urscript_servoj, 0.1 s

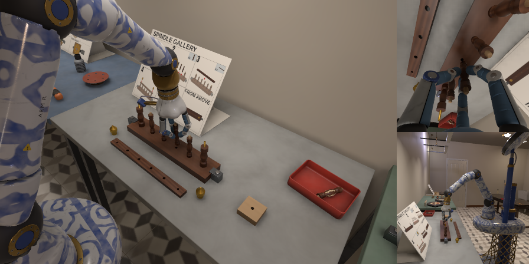R joints -21 27 -5 103 -2 45 13, 521 129 91, 10 -3 -99, 99 10 10, 13, tips 0 -12 145, 14 7 146, -14 7 146. Torso joints 479. Base. Camera 128 -358 616, 55 54 -64, 72 -70 3
servoj([-0.3718, 0.4753, -0.0864, 1.7971, -0.0265, 0.7821, 0.2193])
rq_move(231)
set_thumb([0.000, -0.012, 0.145])
set_index([0.014, 0.007, 0.146])
set_middle([-0.014, 0.007, 0.146])
set_torso([0.479])
set_base([0.000, 0.000, 0.0000])

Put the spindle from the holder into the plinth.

servoj([-0.3372, 0.4980, -0.0660, 1.7748, 0.0094, 0.8068, 0.1790])
rq_move(254)
set_thumb([0.000, -0.011, 0.144])
set_index([-0.004, 0.004, 0.138])
set_middle([0.004, 0.004, 0.137])
